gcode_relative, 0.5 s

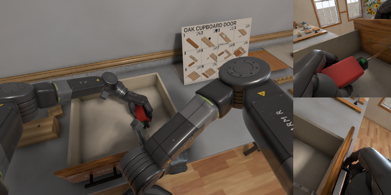R 257 -51 75, 21 6 -97, 37 -93 2, 57, tips 14 -5 124, 14 90 125, 7 45 63, -11 43 56, -22 42 51. L 416 50 40, -47 -33 -82, -10 94 -33, 15, tips 21 -32 123, 24 -74 126, 5 -49 111, -10 -37 102, -22 -40 100. Base. Head 5 48. Camera 90 9 583, 64 6 -77, 9 -100 0

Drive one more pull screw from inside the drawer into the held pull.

T1 G91 G1 X0.4 Y-0.4 Z1.0 A0.8 B0.4 C0.1 S42.1
T2 G91 G1 X0.0 Y0.0 Z0.0 A0.0 B0.0 C0.0 S0.6
